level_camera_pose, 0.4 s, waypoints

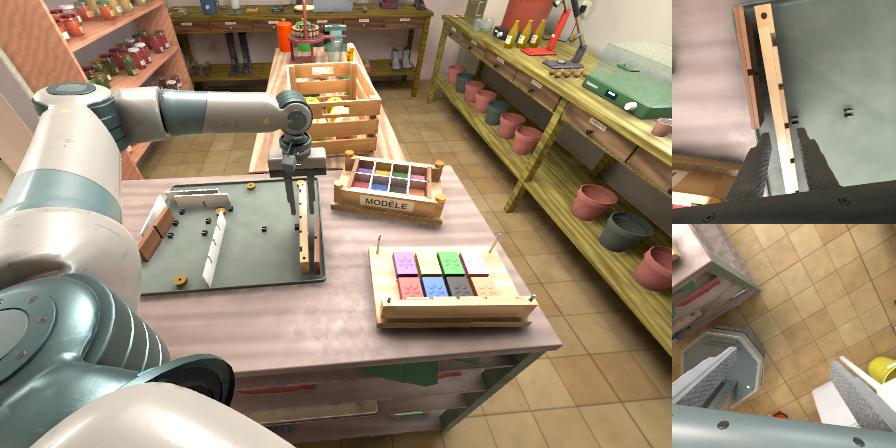R 525 395 17, 0 100 0, 83 0 -56, 128. L -89 520 580, 0 100 0, -100 0 -9, 36. Base. Head 34 45. Camera 1427, 0 71 71, 100 0 0
R631599254500600500583500444128 L478630395500600500400500491036 B500500500 E500500

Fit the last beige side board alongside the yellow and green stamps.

L478637395
